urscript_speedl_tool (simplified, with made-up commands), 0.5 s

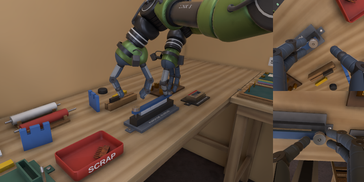R 121 290 736, 0 100 0, 55 0 84, 31, tips 0 -25 146, 12 23 147, -12 23 147. L -13 240 585, 0 100 0, -100 0 -7, 45, tips 0 32 145, 12 -31 147, -12 -31 147. Base. Camera 368, 0 37 93, 100 0 0

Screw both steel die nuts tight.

right: speedl(in_tool([-0.002, 0.000, 0.002, 0.00, -0.01, -0.14]), a=5)
right: rq_move(197)
right: set_thumb([0.000, 0.002, -0.001])
right: set_index([0.000, 0.000, 0.000])
right: set_middle([0.000, 0.000, 0.000])
left: speedl(in_tool([0.058, 0.047, -0.046, 0.00, 0.01, -0.21]), a=5)
left: rq_move(162)
left: set_thumb([0.000, 0.000, 0.000])
left: set_index([0.000, 0.000, 0.000])
left: set_middle([0.000, 0.000, 0.000])
set_base([0.000, 0.000, 0.000])
